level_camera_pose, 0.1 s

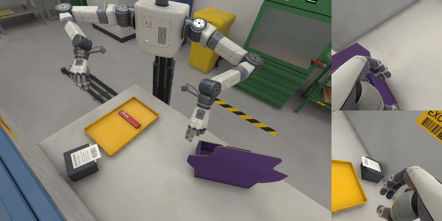R -364 578 649, 3 94 -34, 7 -34 -94, 19, tips 15 30 124, 23 63 126, 6 63 125, -10 40 66, -22 39 60. L 167 633 439, 0 100 0, 37 0 93, 54, tips 15 -13 124, 24 -81 125, 7 -82 125, -10 -40 66, -21 -39 59. Base. Camera 1663, 6 74 67, 100 -8 0
R409645412503594466507466406019t500500500i500500500m500500500r500500500l500500500 L542658360500600500537500593054t500500500i500500500m500500500r500500500l500500500 B500500500

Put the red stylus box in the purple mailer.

R409645412503594466507466406018t500501500i500499500m500499500l501500499 L530657366499600500541500591054l499500500
